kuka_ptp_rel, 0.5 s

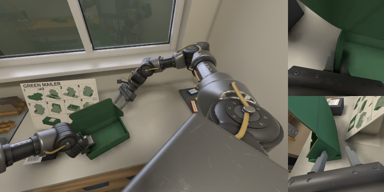R joints 83 57 -105 95 -33 26 -124, 542 -262 933, 12 73 -68, 98 -18 -2, 55. L joints 80 -3 -121 86 -52 -34 -16, 539 -16 795, 45 -10 -88, -21 -98 1, 12. Torso joints 770. Base. Camera 106 -57 1468, 51 -49 -71, -69 -72 0

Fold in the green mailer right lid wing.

R: PTP_REL {A1 -3.46, A2 -3.23, A3 2.35, A4 -0.42, A5 4.33, A6 -0.95, A7 1.99}
R: GRIP(16.1)
L: PTP_REL {A1 -0.06, A2 -0.04, A3 -0.12, A4 0.01, A5 0.08, A6 -0.25, A7 -0.13}
SET_base({forward 0.0, left 0.0, turn_left 0.04})
